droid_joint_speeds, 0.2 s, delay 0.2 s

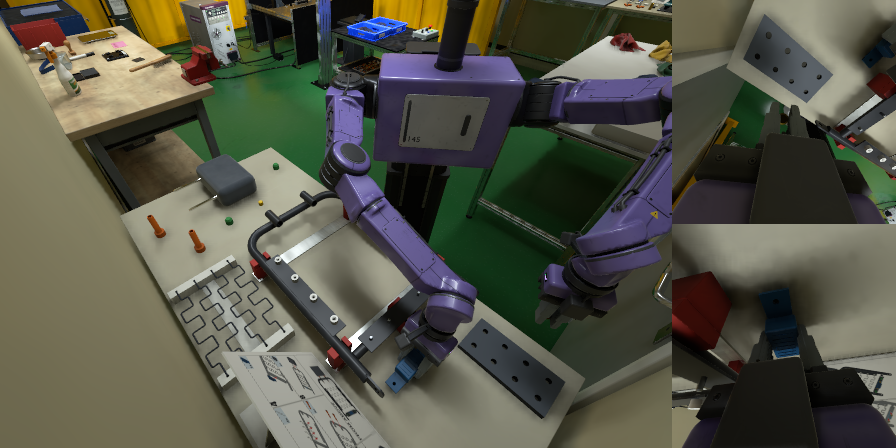R joints 88 0 65 53 -70 -84 -58, 627 -34 34, 22 -19 -96, 65 76 0, 37. L joints 123 32 46 88 -36 -82 48, 561 201 181, 0 0 -100, -26 -97 0, 15. Torso joints 755. Base. Camera 901 -149 750, -68 -12 -73, -15 99 -2

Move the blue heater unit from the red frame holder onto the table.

[-0.03, -0.04, 0.00, -0.09, 0.01, 0.01, -0.04, 0.71, -0.02, -0.01, 0.00, -0.03, 0.01, 0.00, -0.02, 1.00, 0.000, 0.000, 0.000, 0.00]
